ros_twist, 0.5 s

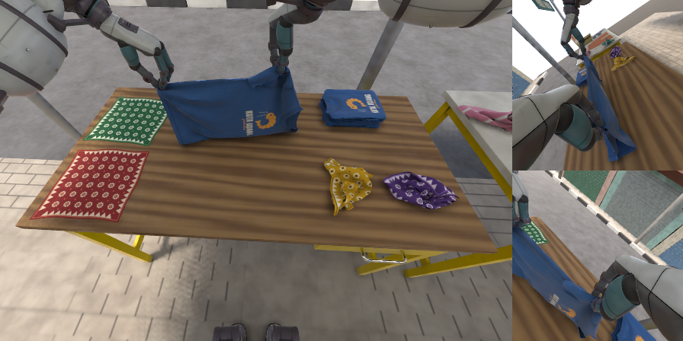R 749 -68 1109, -1 -1 -100, 96 27 -1, 0, tips 22 51 151, 30 70 154, 6 65 152. L 755 296 1055, 0 1 -100, -14 99 1, 0, tips 22 -52 150, 30 -70 154, 7 -66 152. Base. Head 0 56. Camera 198 0 1405, 56 0 -83, 0 -100 0

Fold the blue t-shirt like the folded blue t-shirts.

right_twist: {linear: {x: -0.085, y: 0.001, z: -0.084}, angular: {x: 0.00, y: 0.00, z: 0.10}}
right_gripper: {position: 0.000}
right_thumb: {thumb_x: 0.000, thumb_y: 0.000, thumb_z: 0.000}
right_index: {index_x: 0.000, index_y: 0.000, index_z: 0.000}
right_middle: {middle_x: 0.000, middle_y: 0.000, middle_z: 0.000}
left_twist: {linear: {x: -0.083, y: 0.002, z: -0.084}, angular: {x: 0.00, y: 0.00, z: 0.00}}
left_gripper: {position: 0.000}
left_thumb: {thumb_x: 0.000, thumb_y: 0.000, thumb_z: 0.000}
left_index: {index_x: 0.000, index_y: 0.000, index_z: 0.000}
left_middle: {middle_x: 0.000, middle_y: 0.000, middle_z: 0.000}
cmd_vel: {linear: {x: 0.000, y: 0.000}, angular: {z: 0.000}}
head: {pan: 0.00, tilt: 0.00}
